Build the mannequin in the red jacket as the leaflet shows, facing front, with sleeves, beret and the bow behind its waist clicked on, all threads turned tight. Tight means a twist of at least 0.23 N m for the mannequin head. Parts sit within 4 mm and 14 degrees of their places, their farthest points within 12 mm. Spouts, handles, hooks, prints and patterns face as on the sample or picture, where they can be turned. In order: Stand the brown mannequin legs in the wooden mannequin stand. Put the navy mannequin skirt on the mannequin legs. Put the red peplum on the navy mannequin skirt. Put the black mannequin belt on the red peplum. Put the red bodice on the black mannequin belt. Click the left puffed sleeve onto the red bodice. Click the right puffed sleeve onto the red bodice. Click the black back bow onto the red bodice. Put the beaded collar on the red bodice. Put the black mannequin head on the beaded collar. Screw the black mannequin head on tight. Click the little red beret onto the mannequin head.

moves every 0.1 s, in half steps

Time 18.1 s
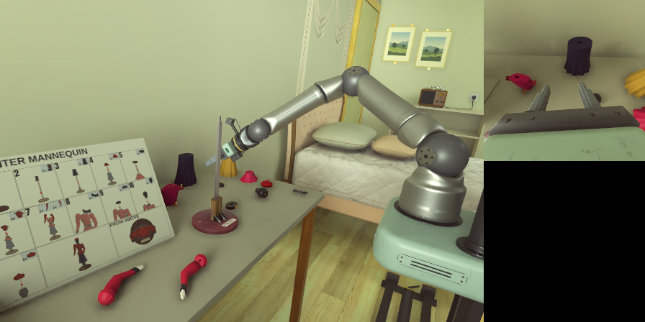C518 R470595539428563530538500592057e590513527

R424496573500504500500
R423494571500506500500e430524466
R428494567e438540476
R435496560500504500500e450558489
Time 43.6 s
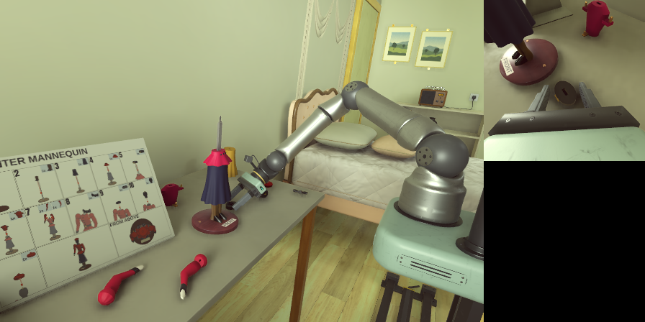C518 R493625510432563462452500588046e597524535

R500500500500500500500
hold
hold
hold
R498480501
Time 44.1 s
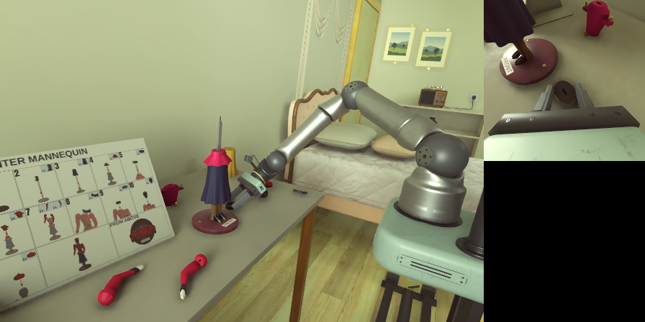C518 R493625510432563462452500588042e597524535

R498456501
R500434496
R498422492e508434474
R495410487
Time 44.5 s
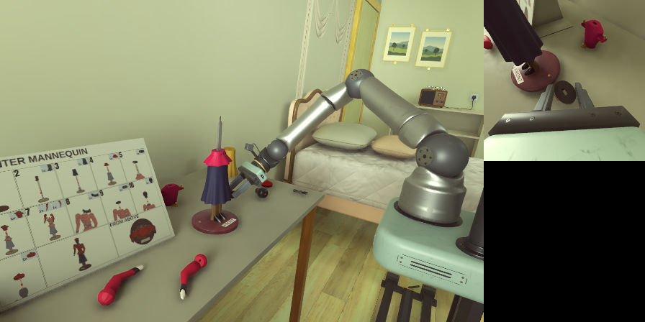C518 R493612509432563463452500588042e598512530

R494404485
R493400483
R494398481500498500500
R494398481
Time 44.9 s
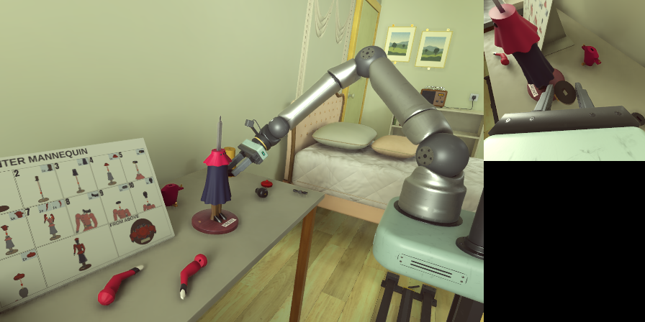C518 R492590505432563462452500588042e599494519

R492398482
R492398482
R492398482500498500500e516446440
R493398483e517452442
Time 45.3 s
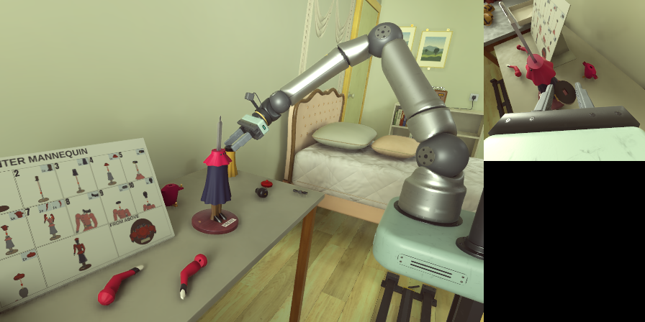C518 R490570502432563462451500587042e602480504

R493398483
R491398480
R492400477498498501500
R489402472
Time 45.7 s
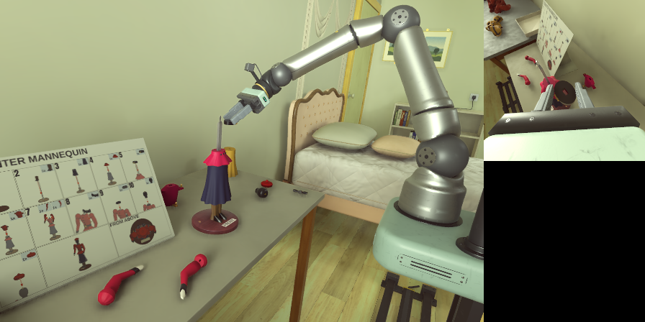C518 R488545497433563461450500587042e605470491

R485408462
R477432444500498500500
R473462433
R474498434
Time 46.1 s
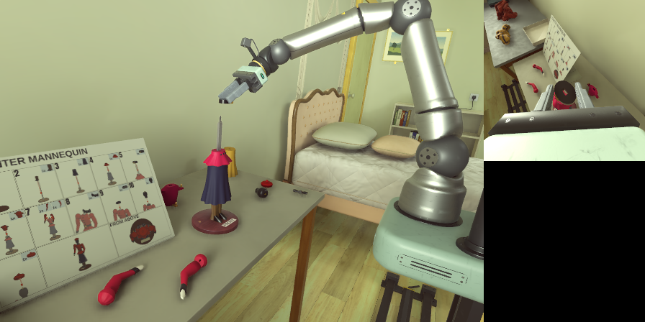C518 R485531487433563461449500586042e605466481

R482524448
R490534474
R495528491e494508517
R500516500
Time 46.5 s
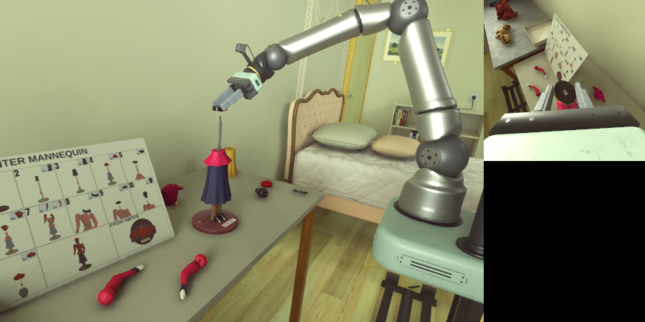C518 R481535478433563460449500586042e603467482

R501506502
hold
hold
R500504500500502500500
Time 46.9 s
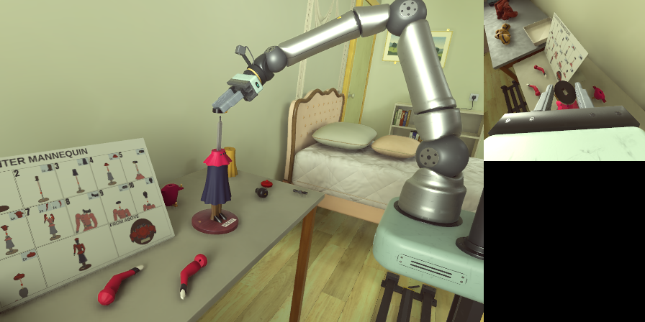C518 R481537478433563461450500586042e603467483

R500508500
R500510500500502500500
R500512500
R502514499
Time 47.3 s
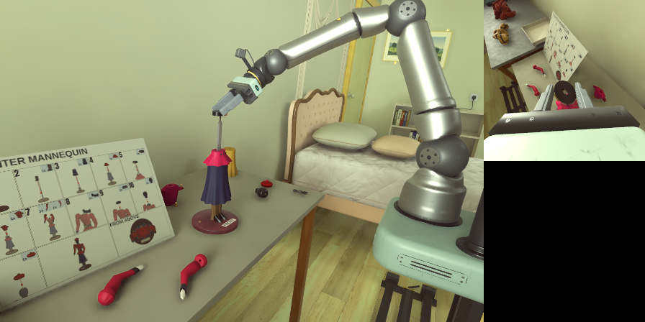C518 R481539478433563461451501587042e603467483

R500514500
R500508500
hold
R500500500
hold
R500502500
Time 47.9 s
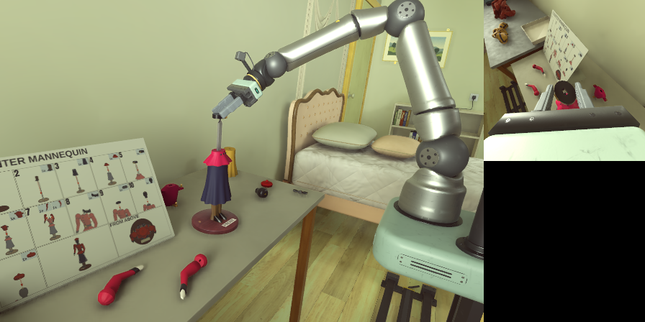C518 R481541478433563461451500587042e602468484

R500512500
R500526500
R500536500
R500542500
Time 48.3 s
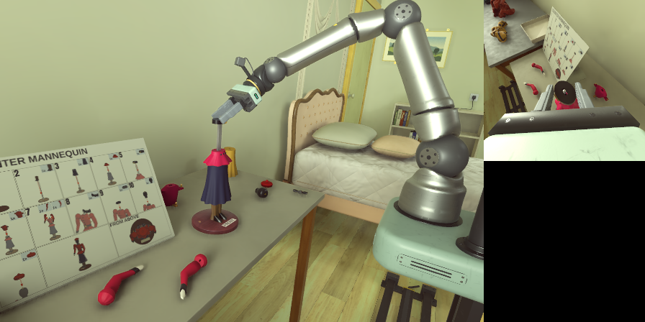C518 R481545478432563461451500587043e601469486

R500560500
R498570501
R500564500
R500552500
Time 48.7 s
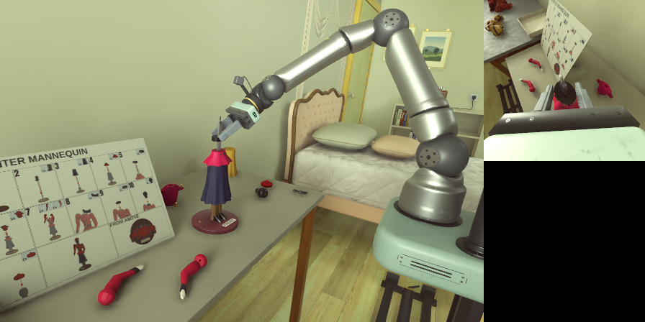C518 R481559478433563461451501587042e597474494

R501538502
R500526500
R500512500
hold
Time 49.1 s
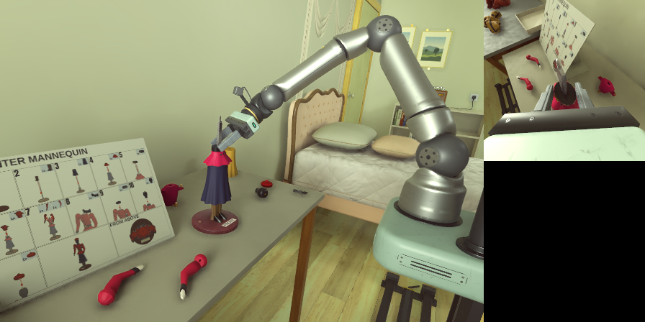C518 R481565478433563461451500587042e596477498

hold
hold
R500500500500500500513
hold
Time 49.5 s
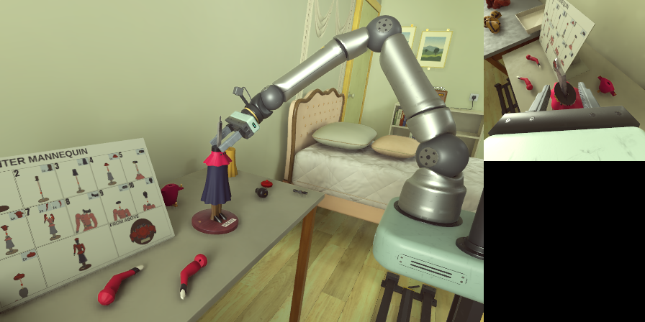C518 R481565478432563461451500587055e596477498

hold
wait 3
R516486507
R532470519
R544458533500496500500e545474486
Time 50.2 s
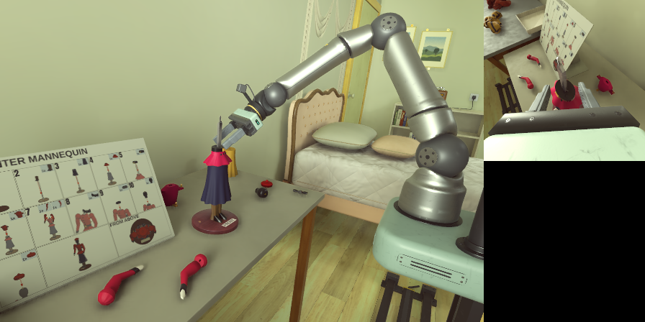C518 R485562480432563461451500587055e599475496

R541460543500490500500e540482493
R510488559500484500500e503512521
R471524567500482500500e461548552
R446550567500484500500e439568563
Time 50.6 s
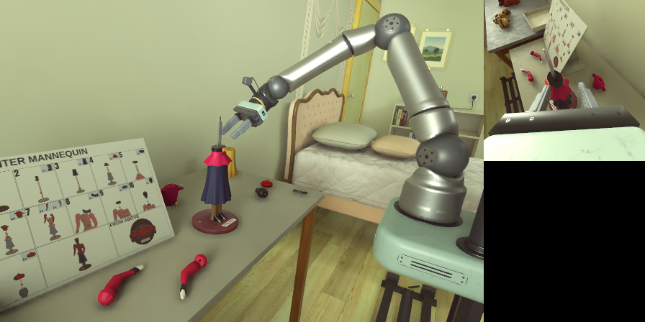C518 R488558490436563456444500583055e600477501

R442558563500488500500
R438560561500492500500e426570535
R437564559500494500500e421568520
R437562555501494502500e423574514
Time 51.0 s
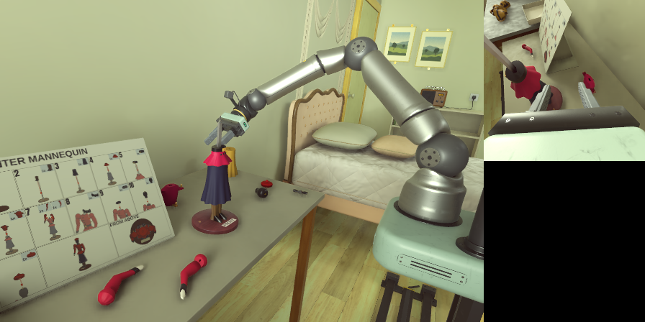C518 R475571504440563450436501577055e584493509

R435564556501496502500e423582510
R434564549500496500500e424590504
R432566541500496500500e426602503
R431572528500496500500e428608491
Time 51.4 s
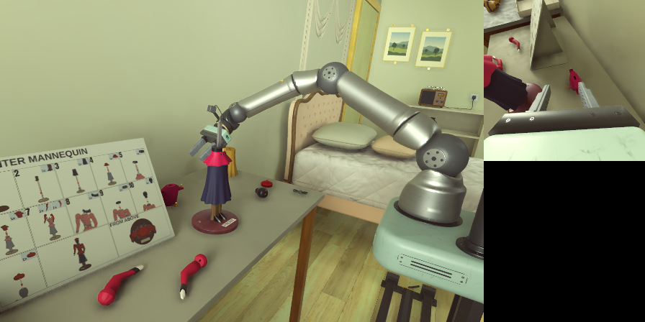C518 R461585516443563448433501574055e567514511

R430572510501498502500
R433566483
R443558468
R459542468
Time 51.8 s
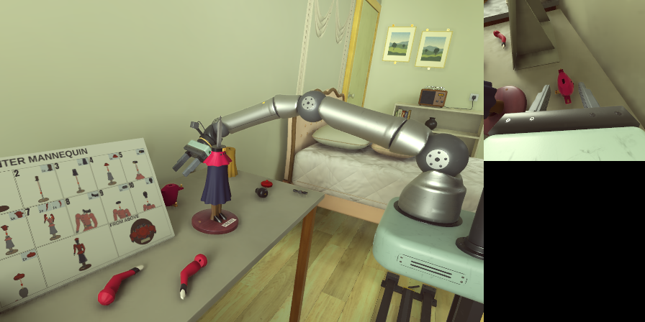C518 R447600516444563446431500573055e554535506

R475526477500500500500
R490512490
R496504498
hold
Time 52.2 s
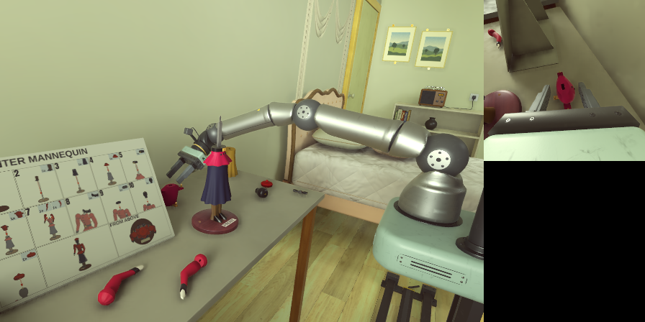C518 R442605511444563446431500573055e552540504

hold
hold
hold
R495514496500500500508
R491532492
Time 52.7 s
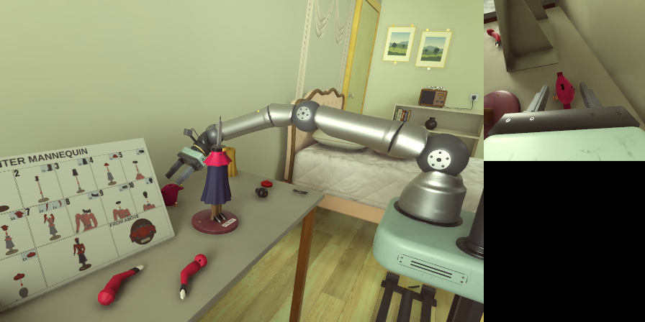C518 R441607511444563447431500573063e551541504

R490542490
R491540492
R491534492
R491530492
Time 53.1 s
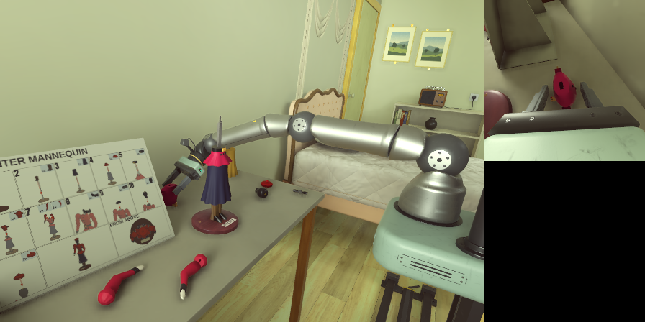C518 R439616509444563446431500573063e549550502

R492524493
R494520494
hold
R500504500
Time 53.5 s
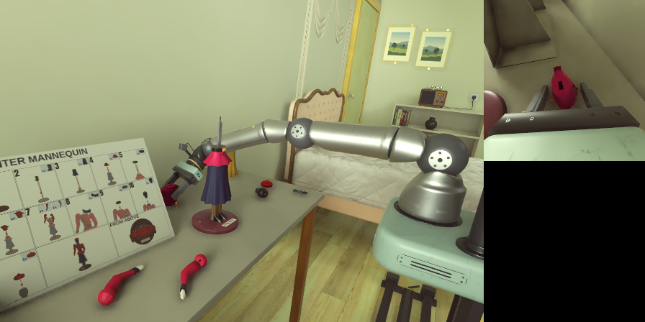C518 R438619508444563447431500573063e548554500

hold
hold
R500500500500500500483
hold
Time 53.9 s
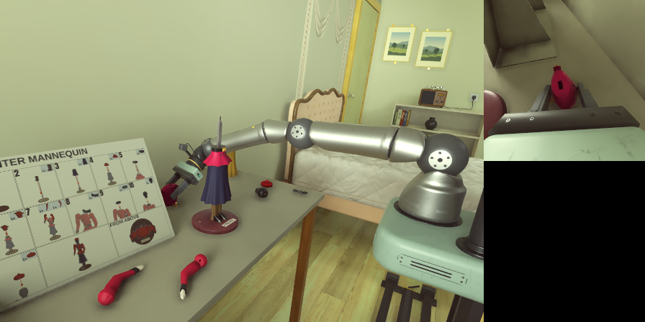C518 R438619508444563447431500573047e548555500

hold
hold
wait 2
R500478500500500500497
R500452500
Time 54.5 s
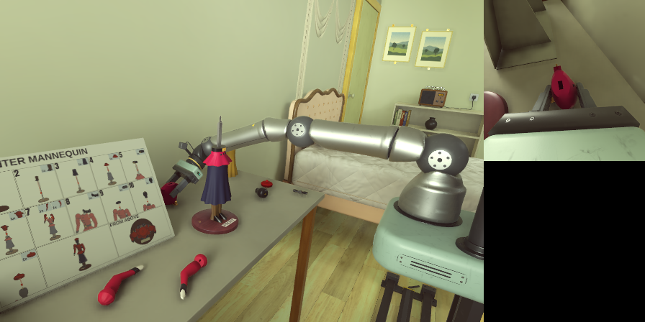C518 R438618508444563446431500573047e548553500

R502428499
R505418497
R510404497
R513396495
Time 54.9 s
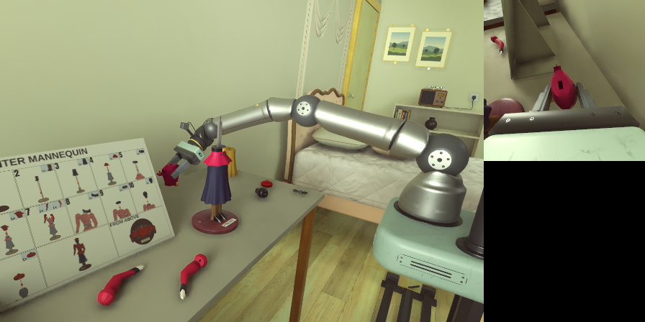C518 R439600507443563447432500573047e550536501

R514392492500500500500
R513392490
R511394491
R512394493e522440490
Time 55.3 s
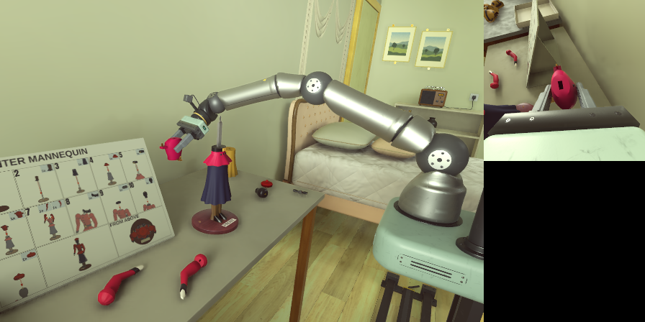C518 R442573506443563447432500573047e555519499

R514392492e523444492
R512392493e521450488
R511394491e517456486
R512394493e516462484
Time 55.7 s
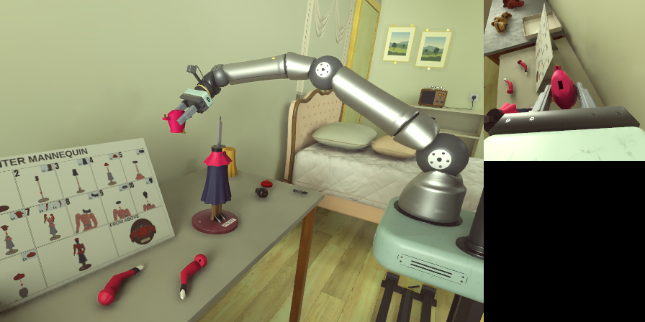C518 R445553504443563447432500573047e559507496

R512394493e514470485
R512394493
R512398493
R512410493
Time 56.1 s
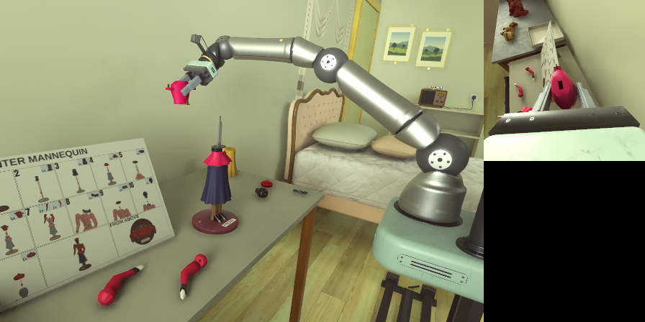C518 R448527502443563447432500573047e561502493

R508434493
R505458497
R502482499
R500494500
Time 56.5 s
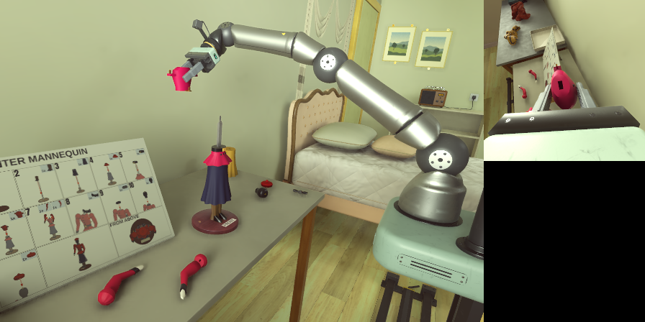C518 R449519502443563447432500573047e560501492

hold
hold
hold
B500506500
B500517500
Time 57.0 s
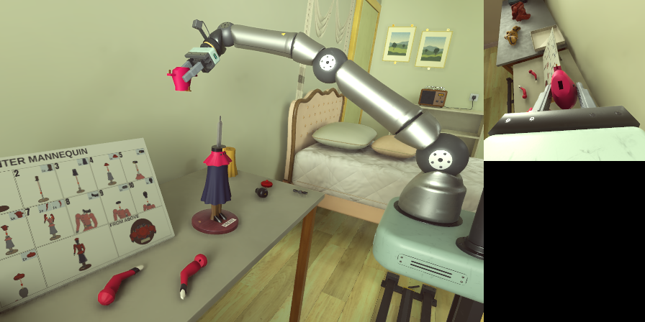C518 R449519502443563447432500573047e560502491

B500529500
R498500497 B500540500
B501549500
B501557500
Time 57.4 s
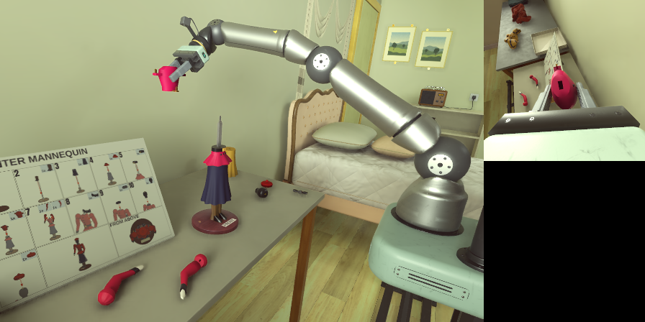C518 R442519490443563447432500573047e551502477

B500561500
B500564500
B501564501
B501562501
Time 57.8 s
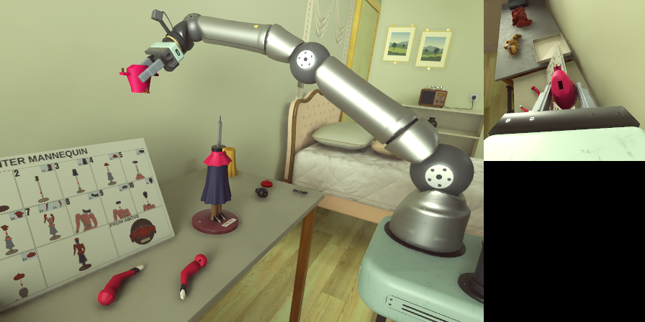C518 R427519467443563447432500573047e537502454

B500557500
B500551500
B500543500
B500533500
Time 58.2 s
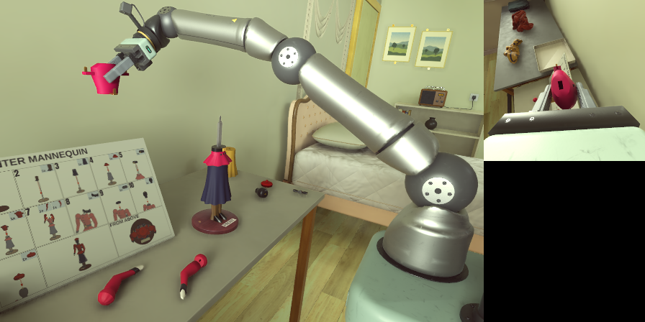C518 R413519443444563447431500573047e525502434

B501521500
B501509500
hold
hold
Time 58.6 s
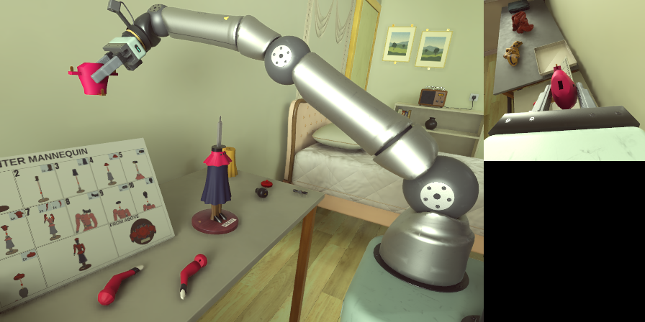C518 R410519439444563447431500573047e522502429

hold
hold
R504500502500508500500
R507502508500518500500
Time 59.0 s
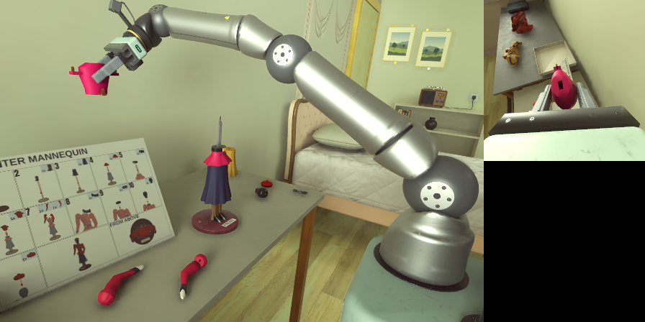C518 R411519439442563448433500574047e523499429

R513500511500526500500
R513504515500534500500
R516504516500538500500
R519502517500538500500
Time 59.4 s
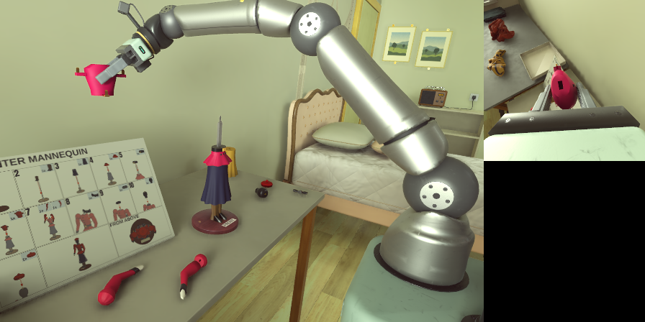C518 R414520442432563463453500588047e534485423

R517504518500538500500
R517504518500538500500
R518504515502538499500
R519504517502538499500
